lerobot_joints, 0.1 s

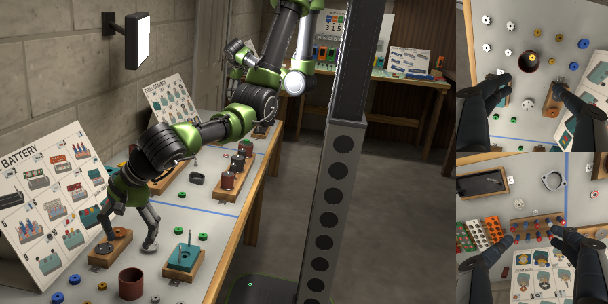R joints 24 -9 119 -36 -92 -119, 364 -419 210, 1 0 -100, 5 100 0, 60, tips 0 -39 145, 12 38 147, -12 38 147. L joints 68 19 73 36 -73 114, 336 696 134, 0 -1 -100, 99 13 0, 65, tips 0 42 145, 12 -41 146, -12 -40 147. Torso joints 836. Base. Camera -20 1389 648, 20 -91 -36, -97 -24 8
{"right_j1.pos": 24.4, "right_j2.pos": -9.2, "right_j3.pos": 119.0, "right_j4.pos": -36.5, "right_j5.pos": -92.0, "right_j6.pos": -118.7, "right_grip.pos": 48, "right_thumb_x.pos": 0.0, "right_thumb_y.pos": -39.3, "right_thumb_z.pos": 145.4, "right_index_x.pos": 11.5, "right_index_y.pos": 38.0, "right_index_z.pos": 146.8, "right_middle_x.pos": -11.5, "right_middle_y.pos": 38.0, "right_middle_z.pos": 146.8, "left_j1.pos": 68.4, "left_j2.pos": 19.0, "left_j3.pos": 72.7, "left_j4.pos": 36.1, "left_j5.pos": -73.5, "left_j6.pos": 114.1, "left_grip.pos": 52, "left_thumb_x.pos": 0.0, "left_thumb_y.pos": 41.8, "left_thumb_z.pos": 145.2, "left_index_x.pos": 11.5, "left_index_y.pos": -40.7, "left_index_z.pos": 146.4, "left_middle_x.pos": -11.5, "left_middle_y.pos": -40.3, "left_middle_z.pos": 146.7, "t1.pos": 836.4, "forward.pos": 0.0, "left.pos": 0.0, "turn_left.pos": 0.0}

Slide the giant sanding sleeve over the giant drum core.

{"right_j1.pos": 24.4, "right_j2.pos": -9.2, "right_j3.pos": 119.0, "right_j4.pos": -36.5, "right_j5.pos": -91.9, "right_j6.pos": -118.7, "right_grip.pos": 48, "right_thumb_x.pos": 0.0, "right_thumb_y.pos": -38.6, "right_thumb_z.pos": 145.8, "right_index_x.pos": 11.5, "right_index_y.pos": 38.4, "right_index_z.pos": 146.8, "right_middle_x.pos": -11.5, "right_middle_y.pos": 38.4, "right_middle_z.pos": 146.8, "left_j1.pos": 70.1, "left_j2.pos": 21.0, "left_j3.pos": 68.2, "left_j4.pos": 35.8, "left_j5.pos": -69.2, "left_j6.pos": 115.0, "left_grip.pos": 52, "left_thumb_x.pos": 0.0, "left_thumb_y.pos": 42.1, "left_thumb_z.pos": 145.2, "left_index_x.pos": 11.5, "left_index_y.pos": -41.4, "left_index_z.pos": 146.4, "left_middle_x.pos": -11.5, "left_middle_y.pos": -40.7, "left_middle_z.pos": 146.7, "t1.pos": 836.4, "forward.pos": 0.1, "left.pos": -0.1, "turn_left.pos": 0.0}
